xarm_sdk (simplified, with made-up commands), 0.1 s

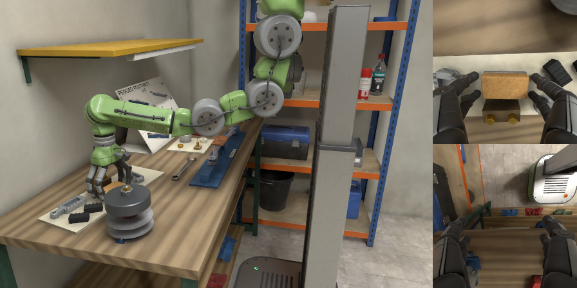R 137 -518 83, 0 0 -100, 0 100 0, 126, tips 18 -74 147, 18 74 147, -18 74 147, -18 -74 147. L 557 340 32, 0 0 -100, 26 97 0, 90, tips 18 53 147, 18 -53 146, -18 -53 146, -18 53 146. Base. Camera 12 1120 505, 24 -91 -35, -97 -25 -1
right.set_servo_cartesian([137.4, -517.8, 83.2, 179.9, 0.1, -180.0])
right.set_gripper_position(850)
right.move_thumb(18.5, -73.8, 146.7)
right.move_index(18.4, 73.7, 146.7)
right.move_middle(-18.4, 73.7, 146.7)
right.move_ring(-18.4, -73.7, 146.7)
left.set_servo_cartesian([557.2, 340.4, 32.1, 179.9, -0.1, 165.1])
left.set_gripper_position(607)
left.move_thumb(18.4, 53.1, 146.6)
left.move_index(18.4, -52.9, 146.4)
left.move_middle(-18.4, -52.9, 146.4)
left.move_ring(-18.4, 52.9, 146.4)
base.move(0.0, 0.0, 0.0)

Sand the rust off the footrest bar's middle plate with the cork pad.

right.set_servo_cartesian([137.4, -517.8, 83.2, 179.9, 0.2, -180.0])
right.move_index(18.4, 73.6, 146.7)
right.move_middle(-18.4, 73.6, 146.7)
left.set_servo_cartesian([557.7, 340.7, 29.8, 179.8, 0.0, 165.1])
left.move_thumb(18.4, 52.9, 146.8)
left.move_index(18.4, -53.1, 146.1)
left.move_middle(-18.4, -53.1, 146.1)
left.move_ring(-18.4, 53.1, 146.1)
